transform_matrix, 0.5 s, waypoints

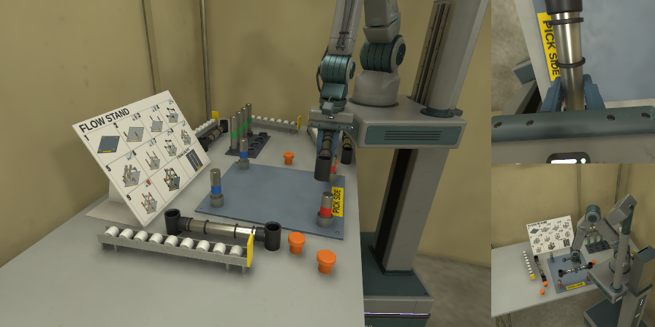R 275 265 901, 1 0 -100, 96 -29 1, 27. Base. Camera 487 1030 1227, 2 -90 -43, -100 -2 0
matrix: 0.287 0.958 0.009 0.275 0.958 -0.287 0.004 0.265 0.006 0.007 -1.000 0.901; gripper: 0.027
base: 0.000 0.000 0.000

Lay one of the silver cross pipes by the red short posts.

matrix: 0.279 0.960 -0.001 0.262 0.960 -0.279 0.004 0.289 0.004 -0.002 -1.000 0.855; gripper: 0.000
